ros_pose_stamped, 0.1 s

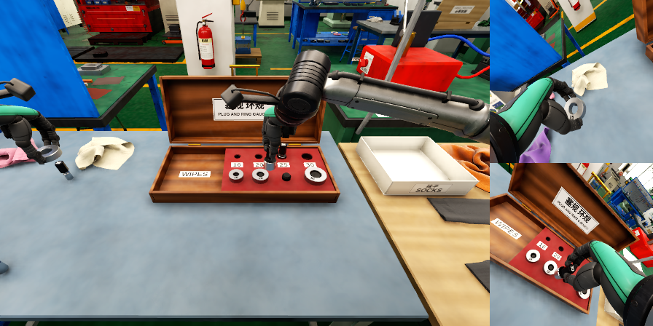R 544 -61 146, 0 0 -100, 100 6 0, 10, tips 15 34 124, 25 61 125, 6 58 124, -10 43 56, -22 42 50. L 547 463 144, 0 0 -100, -97 -26 0, 44, tips 16 -16 125, 24 -75 125, 6 -75 126, -10 -42 56, -22 -42 51. Base. Head 0 33. Camera 151 0 450, 75 0 -66, 0 -100 0
right_pose: {position: {x: 0.5443, y: -0.0615, z: 0.1457}, orientation: {x: 0.687, y: 0.727, z: 0.000, w: 0.001}}
right_gripper: {position: 0.0101}
right_thumb: {thumb_x: 0.0155, thumb_y: 0.0342, thumb_z: 0.1236}
right_index: {index_x: 0.0247, index_y: 0.0610, index_z: 0.1252}
right_middle: {middle_x: 0.0059, middle_y: 0.0578, middle_z: 0.1245}
right_ring: {ring_x: -0.0101, ring_y: 0.0426, ring_z: 0.0557}
right_little: {little_x: -0.0220, little_y: 0.0417, little_z: 0.0505}
left_pose: {position: {x: 0.5471, y: 0.4632, z: 0.1438}, orientation: {x: -0.794, y: 0.607, z: 0.000, w: 0.002}}
left_gripper: {position: 0.0443}
left_thumb: {thumb_x: 0.0155, thumb_y: -0.0155, thumb_z: 0.1245}
left_index: {index_x: 0.0238, index_y: -0.0745, index_z: 0.1254}
left_middle: {middle_x: 0.0059, middle_y: -0.0751, middle_z: 0.1255}
left_ring: {ring_x: -0.0104, ring_y: -0.0425, ring_z: 0.0561}
left_little: {little_x: -0.0219, little_y: -0.0416, little_z: 0.0507}
base: {forward: 0.0000, left: 0.0000, turn_left: 0.000}
head: {pan: 0.001, tilt: 0.576}

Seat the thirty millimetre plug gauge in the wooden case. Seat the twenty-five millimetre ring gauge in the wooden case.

right_pose: {position: {x: 0.5566, y: -0.1024, z: 0.1493}, orientation: {x: 0.718, y: 0.696, z: 0.000, w: 0.001}}
right_gripper: {position: 0.0000}
right_thumb: {thumb_x: 0.0174, thumb_y: 0.0513, thumb_z: 0.1176}
right_index: {index_x: 0.0223, index_y: 0.0498, index_z: 0.1213}
right_middle: {middle_x: 0.0055, middle_y: 0.0508, middle_z: 0.1208}
right_ring: {ring_x: -0.0102, ring_y: 0.0428, ring_z: 0.0555}
right_little: {little_x: -0.0216, little_y: 0.0418, little_z: 0.0503}
left_pose: {position: {x: 0.5394, y: 0.4333, z: 0.1444}, orientation: {x: -0.773, y: 0.635, z: 0.000, w: 0.002}}
left_gripper: {position: 0.0299}
left_thumb: {thumb_x: 0.0173, thumb_y: -0.0386, thumb_z: 0.1203}
left_index: {index_x: 0.0226, index_y: -0.0632, index_z: 0.1234}
left_middle: {middle_x: 0.0064, middle_y: -0.0638, middle_z: 0.1224}
left_ring: {ring_x: -0.0106, ring_y: -0.0427, ring_z: 0.0559}
left_little: {little_x: -0.0215, little_y: -0.0416, little_z: 0.0507}
base: {forward: -0.0002, left: 0.0000, turn_left: 0.000}
head: {pan: 0.002, tilt: 0.576}
